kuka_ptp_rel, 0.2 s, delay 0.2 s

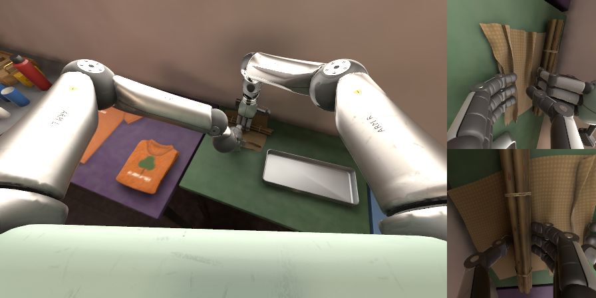R joints 87 2 -119 45 -66 18 -20, 663 -88 25, 1 1 -100, -93 37 -1, 30, tips 0 -25 145, 23 23 147, 0 23 147, -23 23 146. L joints 86 13 -117 102 -42 -46 -34, 566 -47 44, 61 -23 -76, 71 -27 65, 15, tips 0 17 145, 23 -17 147, 0 -16 147, -23 -16 146. Torso joints 747. Base. Camera 124 3 659, 53 1 -85, 3 -100 0

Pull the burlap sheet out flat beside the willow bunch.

R: PTP_REL {A1 -0.02, A2 -0.04, A3 -0.04, A4 -0.11, A5 0.01, A6 0.06, A7 -0.05}
R: GRIP(15.4)
L: PTP_REL {A1 -0.48, A2 -0.12, A3 -0.45, A4 -0.48, A5 0.92, A6 -0.15, A7 -0.62}
L: GRIP(14.9)
